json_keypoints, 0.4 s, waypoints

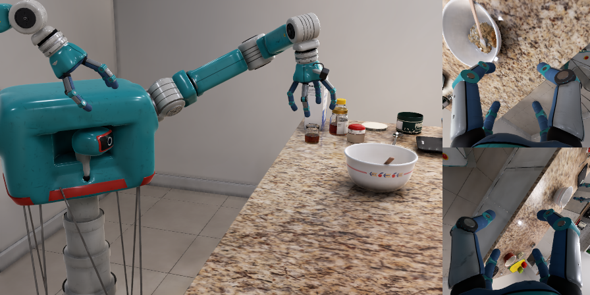R 363 -10 310, 16 59 -79, 71 49 51, 90, tips 0 -52 123, 51 0 123, 0 52 123, -52 0 123. L 396 564 230, 3 20 -98, 59 -79 -14, 90, tips 0 52 123, 52 0 123, 0 -52 123, -51 0 123. Camera 1475 -268 536, -85 43 -30, 45 89 0
{"right": {"points": [343.6, -80.8, 404.8, 324.5, -37.4, 281.7, 402.0, 16.6, 337.7], "thumb": [0.0, -51.7, 123.1], "index": [51.4, 0.0, 123.1], "middle": [0.0, 51.5, 123.4], "ring": [-51.5, 0.0, 123.0]}, "left": {"points": [392.8, 540.7, 347.2, 429.1, 520.9, 221.8, 363.7, 607.9, 237.4], "thumb": [0.0, 51.7, 123.3], "index": [51.6, 0.0, 123.0], "middle": [0.0, -51.6, 123.3], "ring": [-51.5, 0.0, 123.0]}}

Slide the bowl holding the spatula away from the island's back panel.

{"done": true}
